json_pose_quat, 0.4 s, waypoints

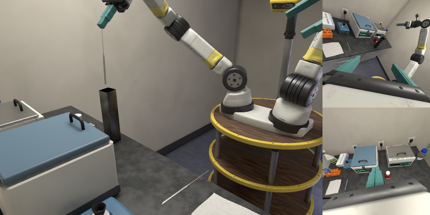R 693 -380 499, 72 8 -69, 13 -99 3, 0. L 368 207 496, 42 -72 -55, -62 -67 41, 110. Camera 1225 508 556, -63 -68 -37, -72 69 -3
{"right": {"position": [0.693, -0.380, 0.499], "rotation": [0.015, -0.916, -0.066, -0.394], "gripper": 0.000}, "left": {"position": [0.368, 0.207, 0.496], "rotation": [0.333, 0.850, -0.233, 0.336], "gripper": 0.110}}

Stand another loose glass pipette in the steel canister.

{"right": {"position": [0.697, -0.383, 0.353], "rotation": [0.017, -0.923, -0.063, -0.378]}, "left": {"position": [0.368, 0.206, 0.496]}}
